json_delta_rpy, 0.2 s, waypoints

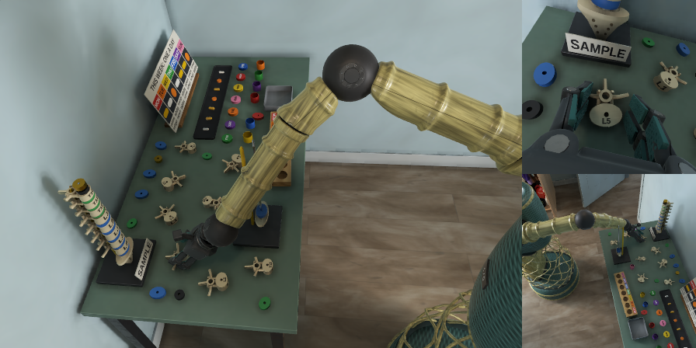R 936 82 38, 63 8 -77, 13 -99 0, 63. Base. Camera 445 492 1063, 29 -57 -77, -92 -38 -7

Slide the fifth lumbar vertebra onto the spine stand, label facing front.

{"arm": {"position": {"x": -0.5, "y": 0.4, "z": -4.9}, "rotation": {"roll": 0.0, "pitch": 0.4, "yaw": 0.8}}}
